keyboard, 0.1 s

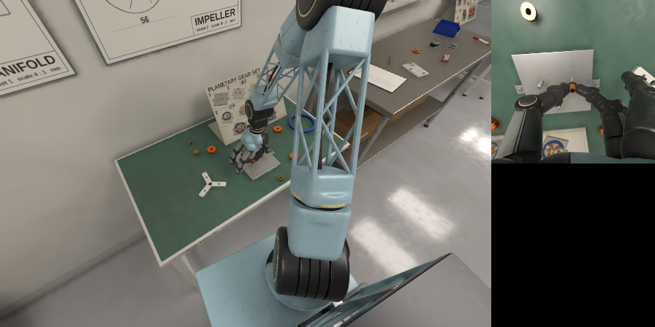R 35 800 642, -5 100 -4, -88 -6 -48, 8, tips 0 -18 176, 30 94 176, 0 14 178, -30 94 176. Camera 868, 0 79 61, 100 0 0

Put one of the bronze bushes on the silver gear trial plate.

> f2 s1 x8
